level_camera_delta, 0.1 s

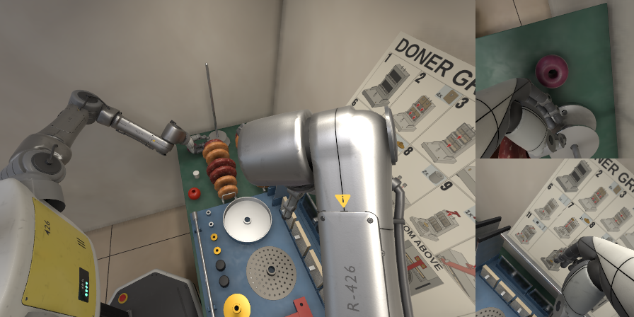R 126 388 234, 0 100 0, 88 0 47, 104, tips 9 -10 133, 25 112 135, 7 113 135, -11 113 131. L -200 838 860, 75 30 59, 24 -95 18, 16, tips 16 -35 134, 25 -67 135, 7 -67 136, -11 -43 72. Base. Camera 899, -3 75 66, 100 4 0

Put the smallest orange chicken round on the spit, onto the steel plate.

R500500500500500500500t500500500m500500500r500500500 L496455491490499510504t500504501i500497501m500497500r500500499 B500500500
